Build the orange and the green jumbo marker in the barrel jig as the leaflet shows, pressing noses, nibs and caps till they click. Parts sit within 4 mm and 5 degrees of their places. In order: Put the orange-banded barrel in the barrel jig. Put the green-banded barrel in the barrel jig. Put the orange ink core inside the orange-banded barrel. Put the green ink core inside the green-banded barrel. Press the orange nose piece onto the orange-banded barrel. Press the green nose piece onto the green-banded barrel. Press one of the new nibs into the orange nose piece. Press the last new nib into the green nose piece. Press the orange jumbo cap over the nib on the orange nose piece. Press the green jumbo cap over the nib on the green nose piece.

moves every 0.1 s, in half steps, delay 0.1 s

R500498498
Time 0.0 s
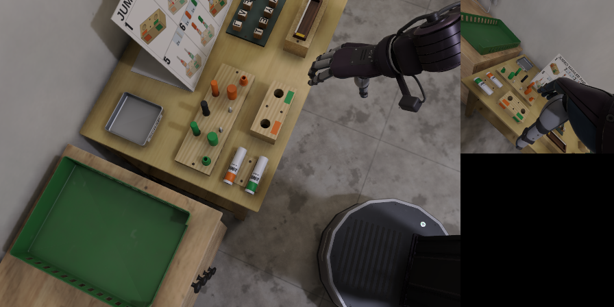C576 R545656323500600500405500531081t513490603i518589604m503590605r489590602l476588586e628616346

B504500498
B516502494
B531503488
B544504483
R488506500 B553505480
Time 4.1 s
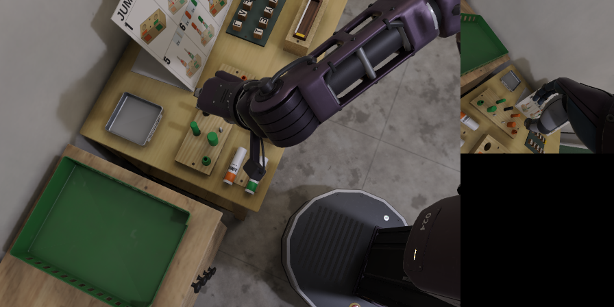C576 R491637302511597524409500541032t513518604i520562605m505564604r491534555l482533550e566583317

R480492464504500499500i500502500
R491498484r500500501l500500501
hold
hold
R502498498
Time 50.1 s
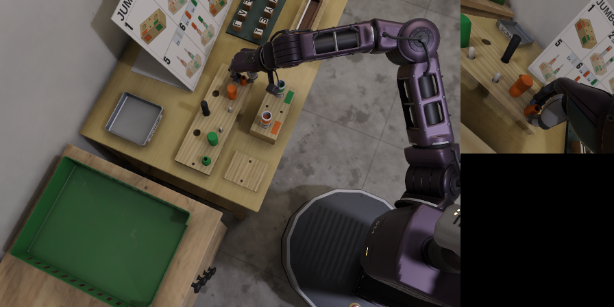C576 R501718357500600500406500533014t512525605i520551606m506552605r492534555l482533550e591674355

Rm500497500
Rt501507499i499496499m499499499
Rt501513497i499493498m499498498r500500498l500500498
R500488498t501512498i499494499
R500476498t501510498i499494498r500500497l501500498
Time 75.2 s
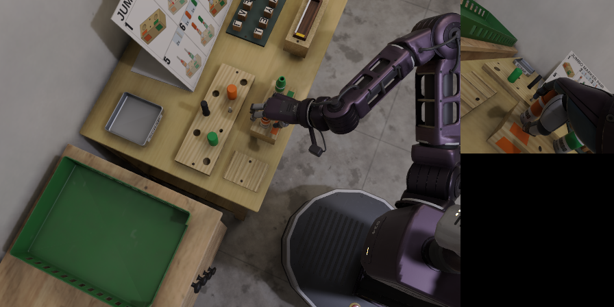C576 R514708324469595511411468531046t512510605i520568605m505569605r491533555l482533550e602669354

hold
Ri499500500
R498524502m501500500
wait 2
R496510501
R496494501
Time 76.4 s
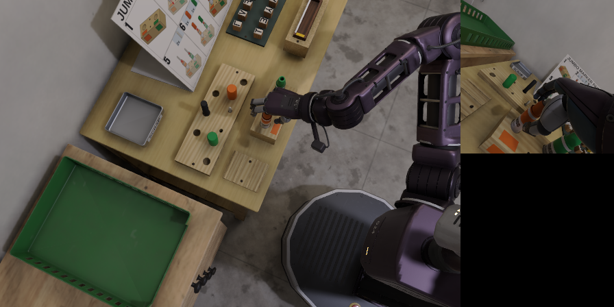C576 R514699324470595510410469531046t512510605i520569605m506569605r491533555l482533550e603666353

R491436503501498494500t500506500i500494500m499494500e501472484
R474434512504496490500t500512500i500488500m499488500
R452438522505494485500i500488500m500488500
R432470531505492483500t500502500i500498500m500498500
R425508536505492483500t501506498i499497499m500497499r500501499l500500499
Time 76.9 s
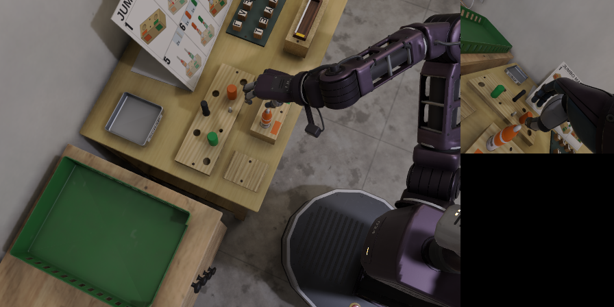C576 R508683328479597511407477528025t512520605i520558605m505558605r491533555l482533550e600658348

R431550535505492481500t500504500i500497500m500497500r500500501l501500500
R440580528507492481500t500504499i500497500m500497500r500501500e438518495
R456600519507492481500t500505499i500497499m500497499r500500498l501501498e449524499
R474604512507492481500t500501500i500499500m500499500r500500501l500501500e459528503
R487598506505492483500t500502500i500498500m500499500r500499500e467528504
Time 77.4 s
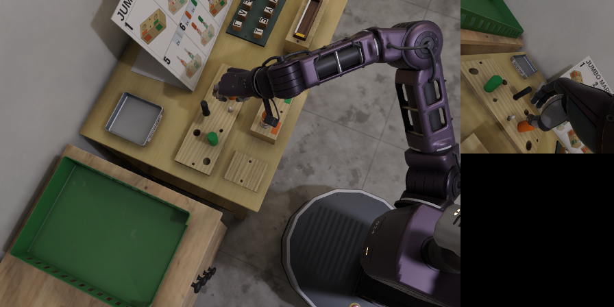C576 R493700335495599515402492520018t513525604i520555605m505555604r492534554l482533549e584660345

R494580501504494487500t500504499i500498500m500498500r500500499l500500499
R498558498t500498500i500501500m500501500r500500501l500499501
R501540496t500498501i500501501m500500501r500500501
R502520498l500500501
hold
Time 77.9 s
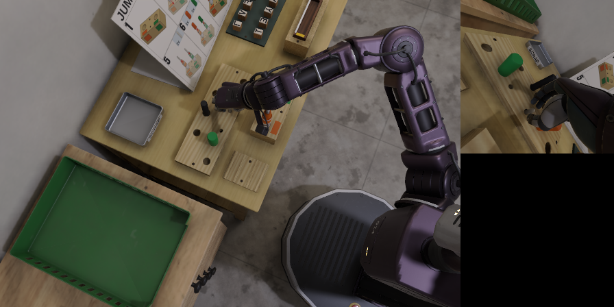C576 R492717336503598517401500516018t513524604i520555605m505555605r492533556l482532550e578666346

hold
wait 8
R501498496t500506500i500493500m500494500
R503498496
Rt500506499i500492499m500494499
Rt500506499i500492499m500494499
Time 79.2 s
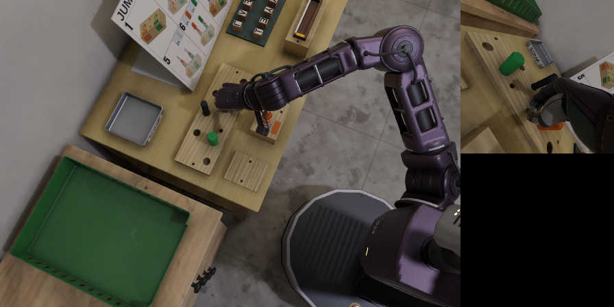C576 R492717336502598517401500516009t513528605i520549606m505550606r492533556l482533550e578666347

R500500498t500505500i500493500m500494500
Rm500495500
Rt500501499i499499499m500499499
Rt501506497i499498498m500498497r500501498l500500499
Rt501508497i499500499r500500497l501500498
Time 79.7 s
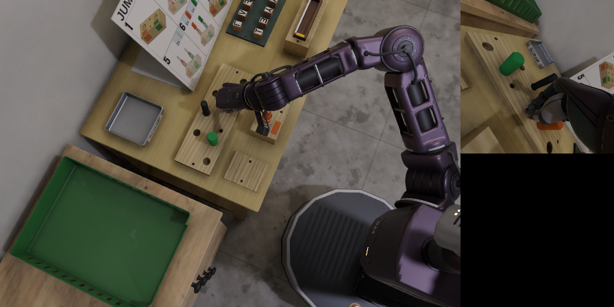C576 R492717336502598517401500516001t512531605i520542605m505546606r492533556l482533550e578666347

Rt501509498i500499500m500495499
Rt501507499m500496500r500500498l501500498
R500498498m499495499r500500498l500500498
R500496498
R500486498i499498499r500501498
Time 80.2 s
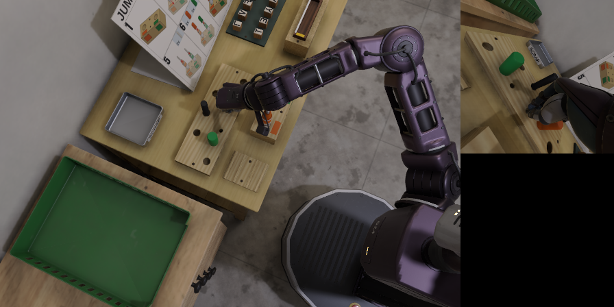C576 R492717336502598517401500516000t513532605i520542606m505546606r492534552l482533547e578667347

R500472498
R502452498500502500500
R506436499500504500500t500506498r500501499l500501499
R516416501498508500500e518468487
R530406505498510500500e528464489
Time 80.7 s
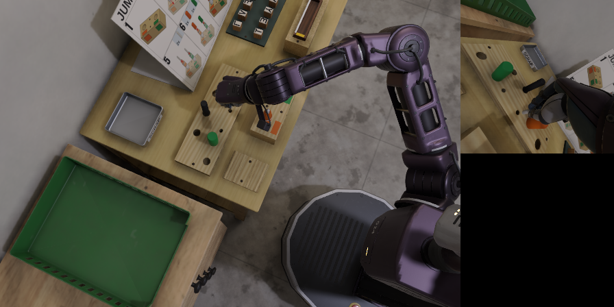C576 R493707336503599517402500518000t513533605i520543606m505546606r492535550l482534546e579664346

R549408510498510500500m500495497e543468495
R564418517498510500500r500500499e556476504
R577432522498510500500t499507497i499497499l500500499
R585444523500510500500e577488511
R589462526500510500500e582492508
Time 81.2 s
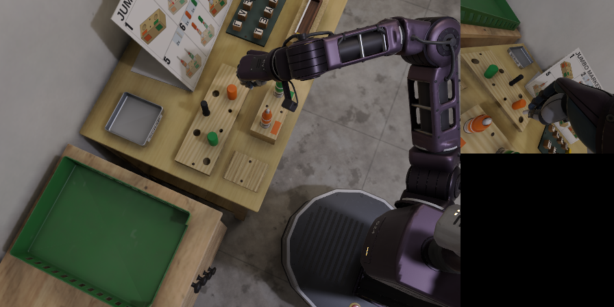C576 R508686340504599514404500527000t513533604i520543606m505545605r492535549l482534545e591657345

R583478523498510500500m500495498r500501499e575502511
R562494517498508500500
R535504508
R514506502500502498500
hold
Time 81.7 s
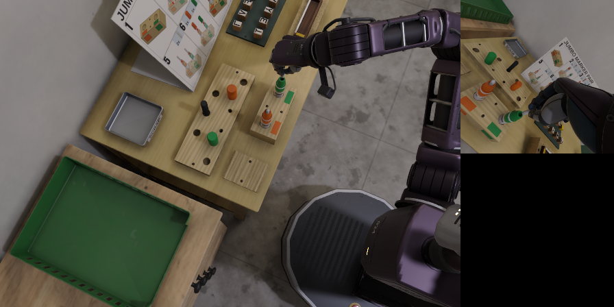C576 R524683345504599513405499532000t513533604i520542605m505546606r492536548l482534544e607658348

hold
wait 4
R496506497
R494512497
R496516497
R500518498
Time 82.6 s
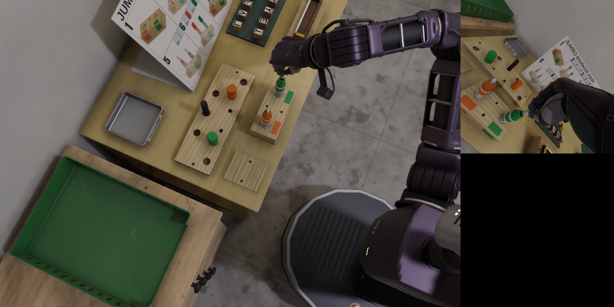C576 R524684345504599513406500533000t513533604i520542605m505546606r492536548l482534544e607658348

R500522498
R500526498
R500526498t499507498m500494497
R500522498
R500514498
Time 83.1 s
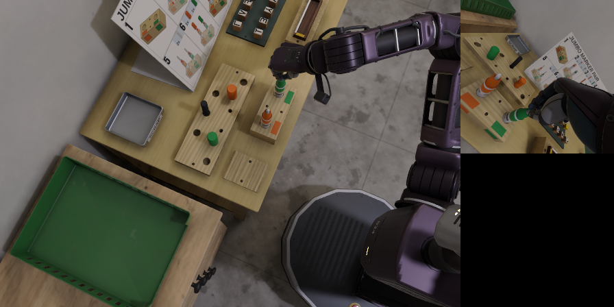C576 R524690345504599513406500533000t513533604i520542605m505546606r492536548l482534544e607661350

Ri500498499
hold
hold
hold
R498500498t499504499i500499500m500497499
R498498498t500499500i499500500m500499500
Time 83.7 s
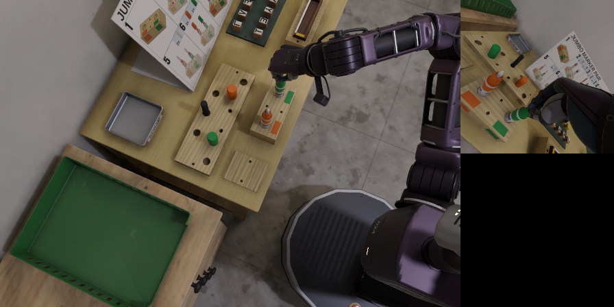C576 R524692345504599513406500533000t513532604i520542605m506545605r492536548l482534544e607661350

Rt500498500i500502500m500502500
Rt500496500i500506501m500504500
Rt500490499i502514500m500511499r500500501l500500501
R500500498500500502500t500478500i501527499m500523499r500498503l501499502
R500508498499500508500t500482500i500519499r500499503l501498503
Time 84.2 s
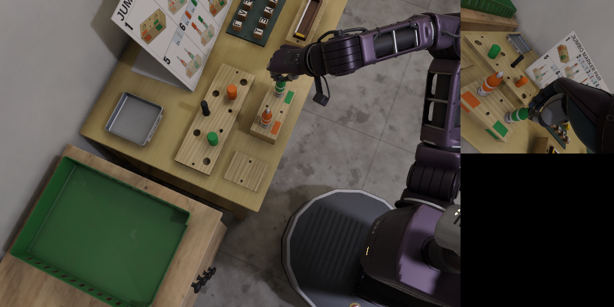C576 R523692345505599513406500533008t512528604i520547606m506550605r492536548l482534544e607661350

R502518498499498518500i499514500m500513500r500497503l501498503
R504530499499498528500r500498503
R504536499498498536500r500499503e545572532
R504540499496496536500m500499500l500500501e543584532
R504542499496496534500e540582525
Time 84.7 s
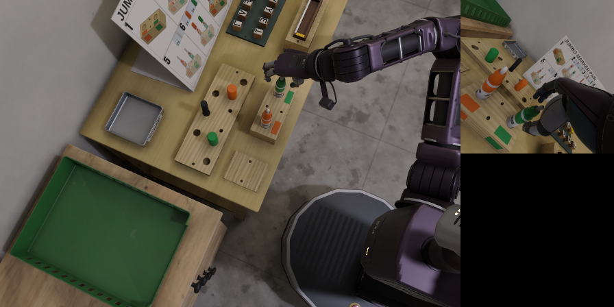C576 R523697345486598512407483532046t512510604i520569606m506569605r492533553l482532548e614671355

R503544496498498522500r500501501e528560515
R501542496l500501501
R501538496
R500530498
R500524498l500500501
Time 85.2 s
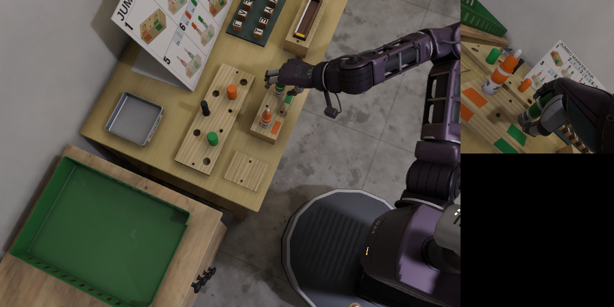C576 R524708345470595510410469531046t512510604i520569606m506568605r492534555l482533549e620684359

R498526500
R498526502
R498524502m499500500
hold
Ri499500499
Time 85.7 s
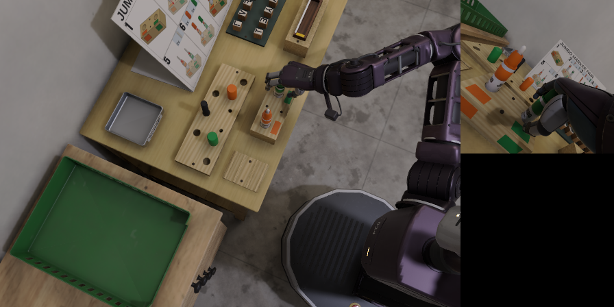C576 R524709345469594511411467531046t512510604i520569606m505569605r492534555l482533550e620685359

hold
R496516501
R496504501
R496484501
R498464502i500500501
R498444498
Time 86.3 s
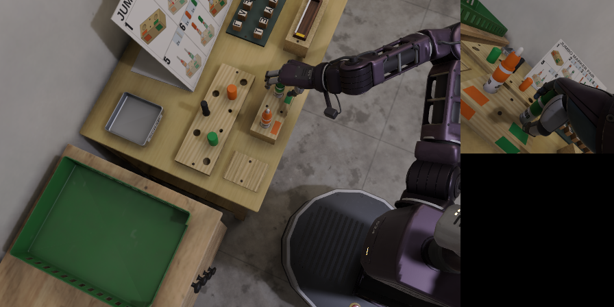C576 R524707345470595510410469531046t512510604i519569605m505569605r492534555l482533550e620684359

R501438496
R498438498500500498500e495466491
R498438500498500498500
R488438500499500494500t500503500i500499500m500499500
R474440500498500489500t501507500i500497500m500497500r500500499l500500498
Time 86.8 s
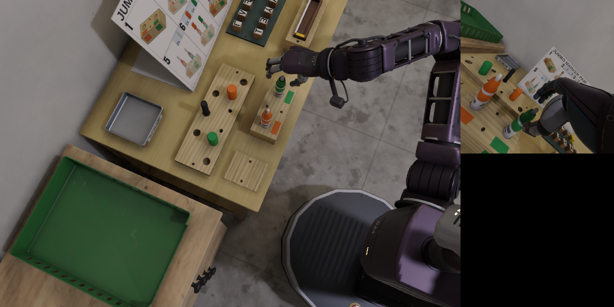C576 R523691345472595509410470531046t512510604i519569606m505569605r492534555l482533550e618677357

R449462501496500487500t500502500i500499500m500499500r500500501l501500500
R426494503495500485500t500506500i500497500m500497500r500500499l500500499
R412528505495502483500t500501500m500499500r500500501l500500501
R408552504495502481500t500506499i500496499m500497499r500500499l500501499e410478480
R416570504493500481500t500498500i501499500m501499500r500500501l500500501e412492483
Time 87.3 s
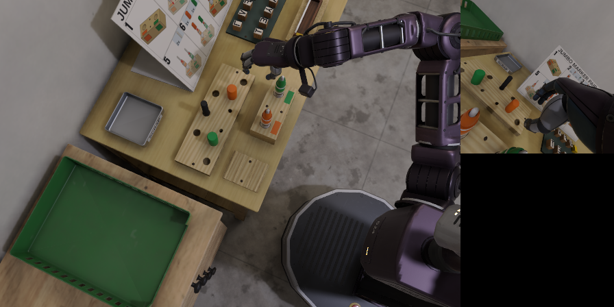C576 R507689346485599505407485533037t513516605i519565606m505566605r492534555l482533550e602666353

R426580503493500483500e419508486
R444580505495500485500
R467572502498500489500
R488558500499500494500
R498542498
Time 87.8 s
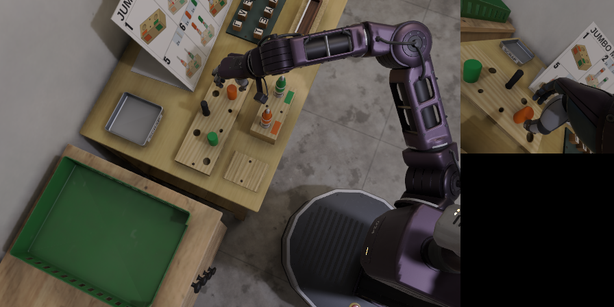C576 R493708347500600500405500533038t513514605i520565606m506565605r492534556l482533550e583668349

R500526498
R500512498
hold
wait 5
R502500498t500505500i500494500m500495500
hold
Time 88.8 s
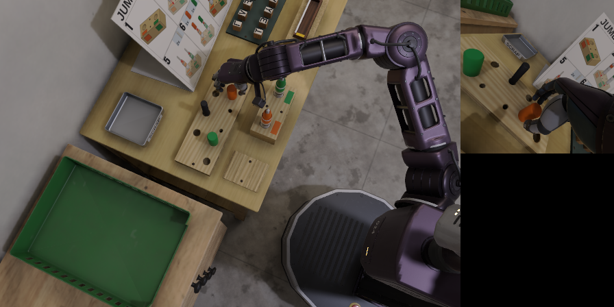C576 R493713347500600500406500533038t513514605i520565606m506565605r492534556l482533550e582670350

R502500498t500505500i500494500
Rt500504500i500494500m500495500
Rt500504500i500494500m500495500
Rt500504500i500494500
Rt500505500i500493500m500495500
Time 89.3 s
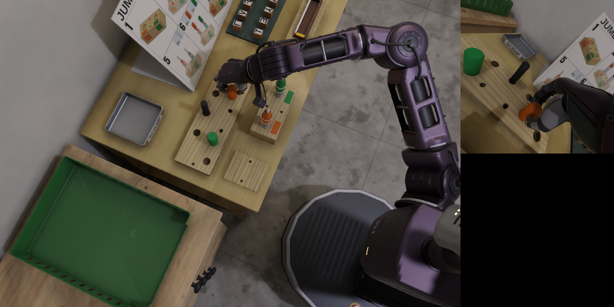C576 R493713347500600500406500533024t513520605i520556606m506557605r492534556l482533550e582670351

Rt500499500i499499499m500495500
hold
Rt501509498i499494498m499499499r500500499l500500499
Rt501517496i499491498m499498498r500500497l501500498
R500492498t501515497i499492499
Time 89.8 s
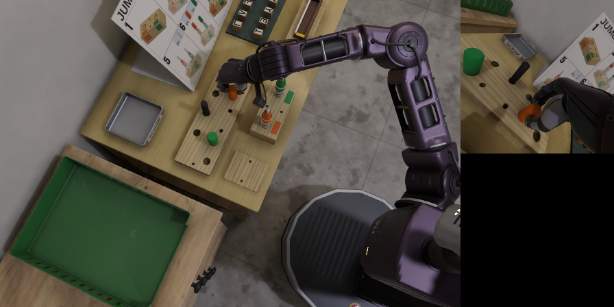C576 R493713347500600500406500533022t513519605i520553605m506553605r492534556l482533550e582670351

R500482498t501514497i498491498m500496499l501500498
R503462494t502514496i498490497m500495498r500500498l501500498
R506436491r500500498e504472487
R513416486r499500498l500500498e509464483
R522408477t502515496i498490497m500495498r499500498l500500498e513462482
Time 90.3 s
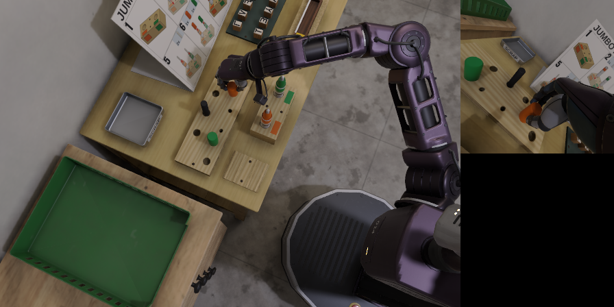C576 R494706347500600500405500533019t512522605i520553606m505554605r492534552l483533547e583667349

R532408465r500500498e519462483
R540414454i498489496r500500498l500500498e525462484
R548424445t502517495m500494498r500501498e534456481
R555436440t502518495i498488496l500501499e542454479
R557452439t502519494i498488496l500501499e544464483
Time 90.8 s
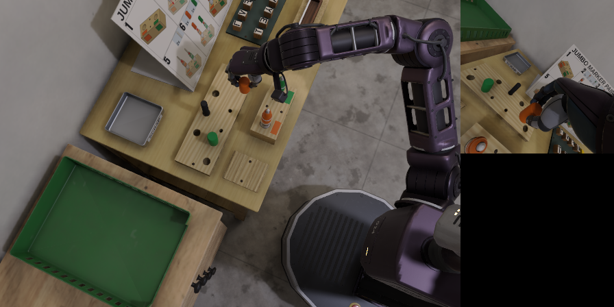C576 R502684338500600500405499533019t512522604i520553606m505553605r492534549l482533544e588657345

R555470440r500501499e540478491
R545490453l500501499e531490497
R526506470
R511512486
Ri498487496r500501499l500501499
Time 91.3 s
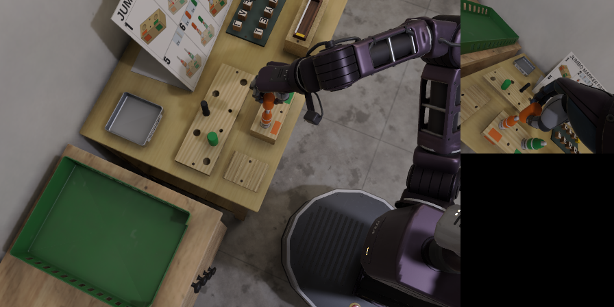C576 R514678325499600500406499533018t512522604i520553606m505554605r492535548l482534543e597652342

hold
hold
hold
hold
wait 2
R500502498493500505500
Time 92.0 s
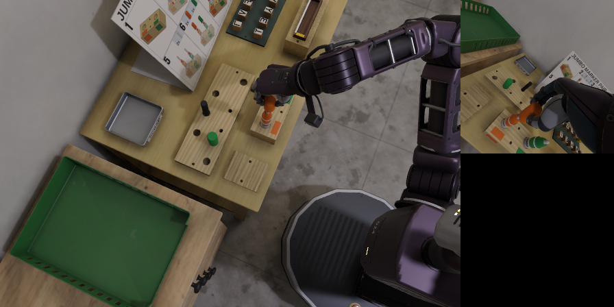C576 R514679325500600500405500533018t512522604i520553606m505554605r492536547l482535542e597652343

R500508500486500510500
R502518500488500508500
R500528498
R499532496
R498534498
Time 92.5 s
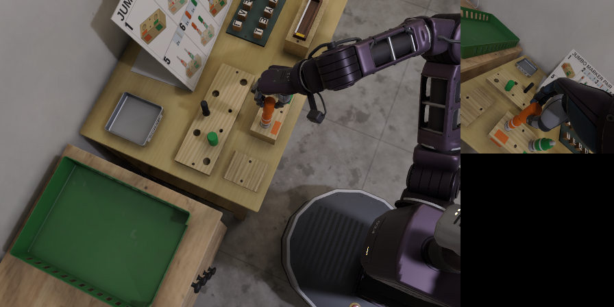C576 R514682325495600493406498533018t512522604i520553606m505554605r492536547l482535542e599655346

R500534500t503518495i498486495
R500530500
R500524498e505504505
R501522496
R501518496
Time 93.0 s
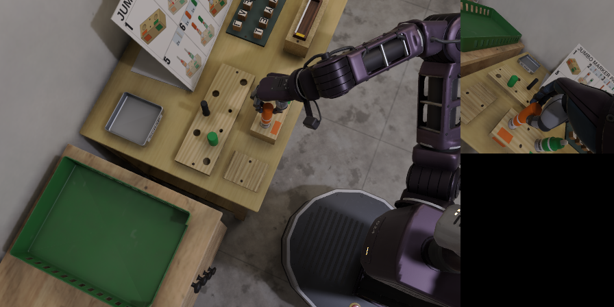C576 R514690325495600493406498533018t512522604i521552606m505553605r492536547l482535542e600658348

R500520500
R498520502
R498514500
hold
hold
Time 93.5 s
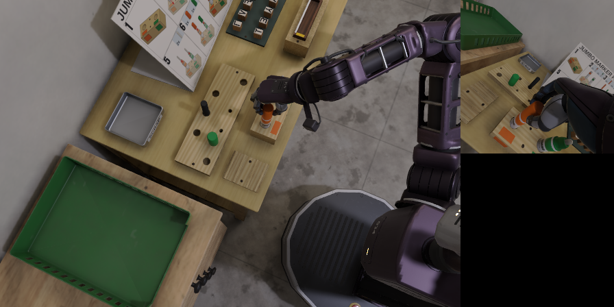C576 R514692325495600493406497533018t512522604i521551606m505553604r492536547l482535542e600659348

hold
R500512500
R500516500t505518495i497487495
hold
R498516500
R498512500
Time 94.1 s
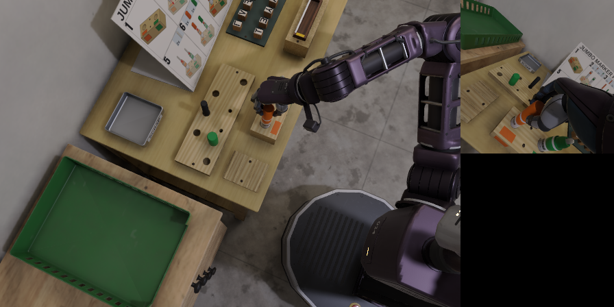C576 R514693325494600493406497533018t513522605i520551605m505553604r492536547l482535542e600659349

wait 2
R498514500
R498516500
hold
R500516500
hold
Rt503519494m500496499
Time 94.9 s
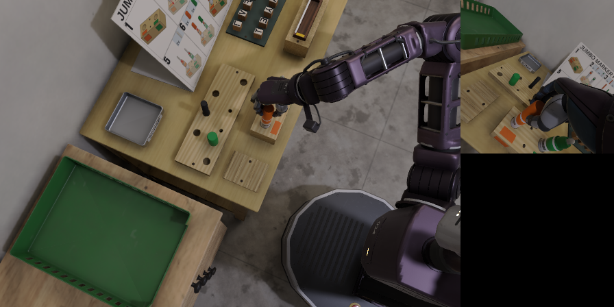C576 R515693325494600493406497533018t513522605i520551605m505553604r492536547l482535542e600659349

hold
R498510500
R498504500
R498502500t502509498i498493498m500497500
R498502500t500499500i500499500m500499500
Rt500498500i500502500m500502500
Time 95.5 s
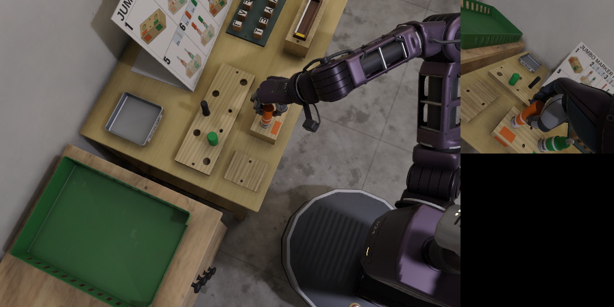C576 R514693325495600493406497533019t513521604i520552606m505554605r492536547l482535542e600659349

R500502498t500496500i500504500m500504500
Rt500495500i500511500m500508500r500500501l500500501
Ri500511499m500507500r500497503l500499503
Rt500499500i500506500m500504500r500498505l501498505
Rr500499503l500499503
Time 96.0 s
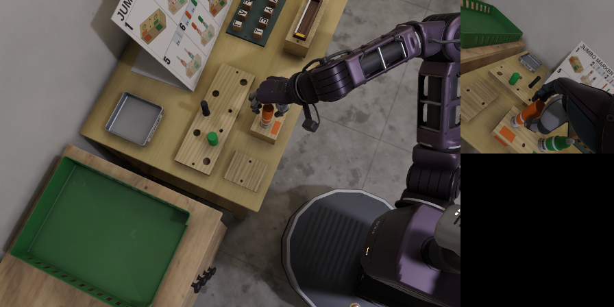C576 R514693325495600493406498533034t512515605i520562605m505561605r492534549l481534544e600659349

Rr500500502
Rt500501500r500501503l501499502
Rl501499503
R500498498t500498500i500503500m500503500r500500503
R500486498
R498472498l500500501
